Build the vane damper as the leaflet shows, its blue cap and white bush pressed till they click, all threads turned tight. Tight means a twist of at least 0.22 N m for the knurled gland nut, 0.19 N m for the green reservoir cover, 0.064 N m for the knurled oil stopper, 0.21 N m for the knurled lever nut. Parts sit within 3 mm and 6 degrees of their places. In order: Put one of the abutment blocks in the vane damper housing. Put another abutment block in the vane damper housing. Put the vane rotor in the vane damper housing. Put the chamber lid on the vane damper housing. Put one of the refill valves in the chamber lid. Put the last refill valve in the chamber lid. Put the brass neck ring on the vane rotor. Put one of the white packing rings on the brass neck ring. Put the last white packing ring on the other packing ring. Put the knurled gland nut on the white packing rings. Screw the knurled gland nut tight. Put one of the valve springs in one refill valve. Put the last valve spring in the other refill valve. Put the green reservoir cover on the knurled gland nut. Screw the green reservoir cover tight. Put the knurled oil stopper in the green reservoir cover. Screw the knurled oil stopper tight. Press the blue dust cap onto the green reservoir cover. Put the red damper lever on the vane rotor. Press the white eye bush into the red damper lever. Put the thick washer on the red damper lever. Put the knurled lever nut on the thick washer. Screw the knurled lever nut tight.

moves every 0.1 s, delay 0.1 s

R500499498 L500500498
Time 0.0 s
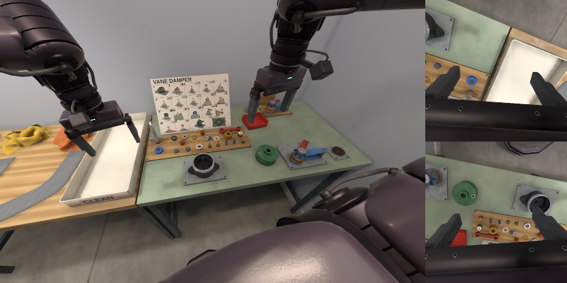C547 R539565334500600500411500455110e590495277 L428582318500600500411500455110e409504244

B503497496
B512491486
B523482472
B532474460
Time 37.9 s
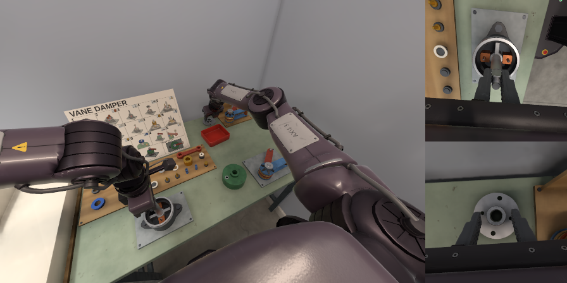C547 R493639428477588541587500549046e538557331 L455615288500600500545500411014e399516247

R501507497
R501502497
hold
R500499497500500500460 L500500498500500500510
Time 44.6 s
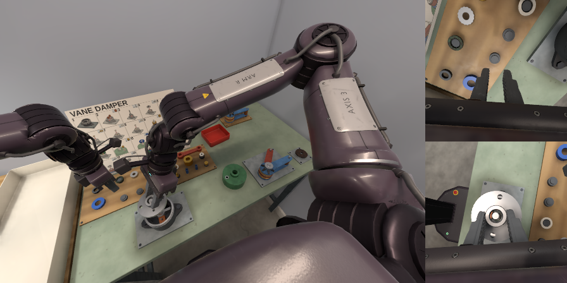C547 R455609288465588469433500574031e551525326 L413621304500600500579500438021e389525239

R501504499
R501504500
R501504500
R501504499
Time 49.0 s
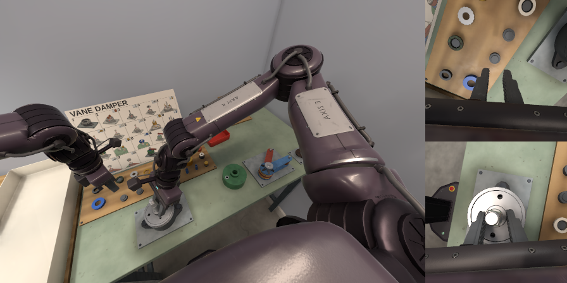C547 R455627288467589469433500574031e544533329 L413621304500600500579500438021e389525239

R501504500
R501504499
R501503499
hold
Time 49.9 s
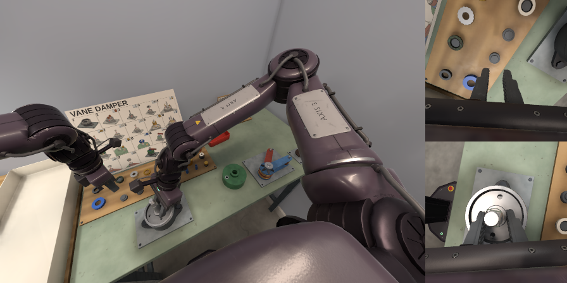C547 R455630288466589469433500574037e544535329 L413621305500600500579500438021e388525239

R500499500
R500492500
R500482499
R501467499
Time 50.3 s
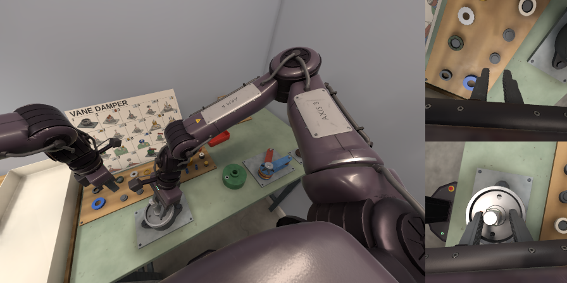C547 R455627289466589469433500574040e544534329 L413622304500600500579500438021e389525239

R502457498
R502453499e512477491
R503457502500501499479e512478491
R508469509501503498500
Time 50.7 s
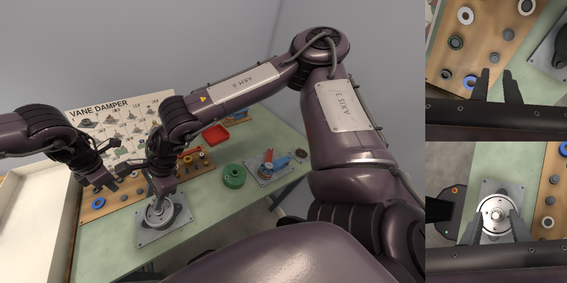C547 R455609289466589470433500574040e549526326 L413621304500600500579500438021e388525239

R516482517502505497500
R525494527503507496500
R531503535504510495500
R534508538504511494500
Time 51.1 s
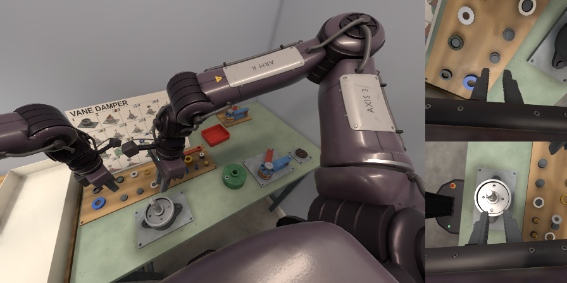C547 R463603299468592476441500580019e558521324 L413621305500600500579500438021e389525239

R535511538505512493500 L503499500
R535513538505512492500e516500496 L507500502
R535514538504512492500e514500496 L515502506
R534514538503512493500e512502497 L527504512
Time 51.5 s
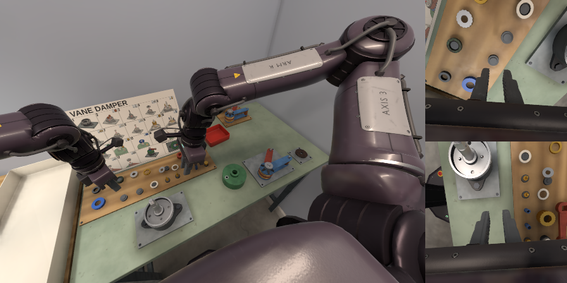C547 R478608316475596488456500590019e568522322 L415622306500600500579500438021e389525240

R535513538503512493500 L537505517
R535513538503511492500 L543505520
R535513537503511492500 L544505521
R534513537503512492500e505512504 L544506520
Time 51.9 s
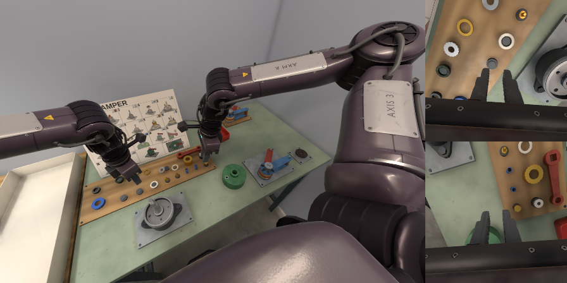C547 R493614334484599495473501596019e574523320 L431624314500600500579500438021e396526251

R534513536502512492500 L542507519
R533513534501511492500 L535509516
R530511531501510493500 L526512512
R522507522501508494500 L514514506501501500500
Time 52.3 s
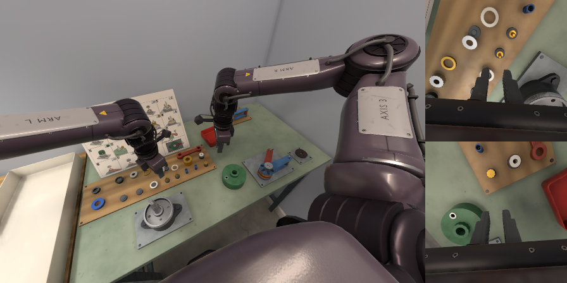C547 R508620350495600499491501600019e576528321 L448628322500600499579500438021e408529264

R513503513501505496500 L505513501
R504500505
R501500500 L499501498
hold
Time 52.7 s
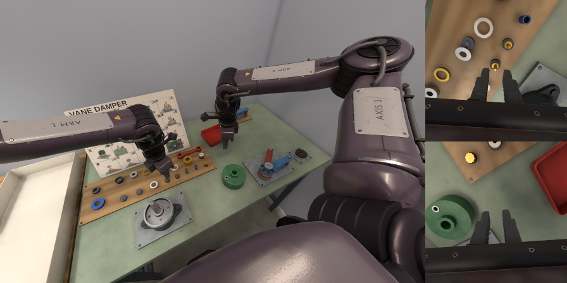C547 R513622356500600500497500600019e575529322 L451633323500600500578500438021e411533267

hold
hold
hold
R498499498
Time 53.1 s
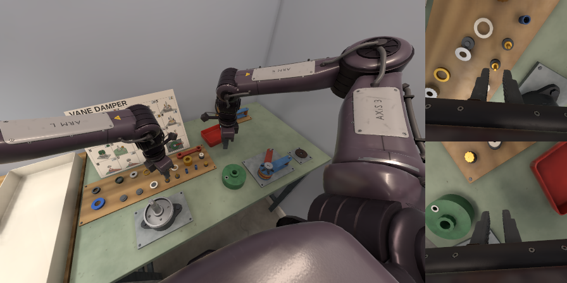C547 R513622356500600500497500600019e575529322 L451633324500600500578500438021e411533267

R498498497 L498499498
hold
R499499498
hold
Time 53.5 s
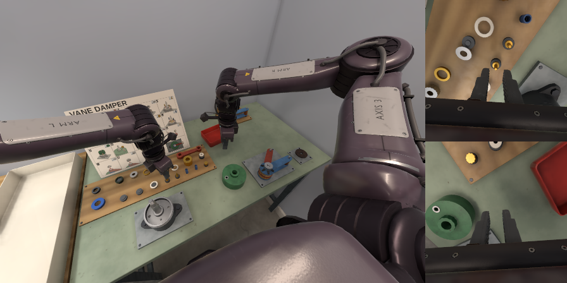C547 R513622355500600500497500600019e575529322 L450633323500600500578500438021e411533267

hold
L499501499
L499504498
L499509498
L499513498
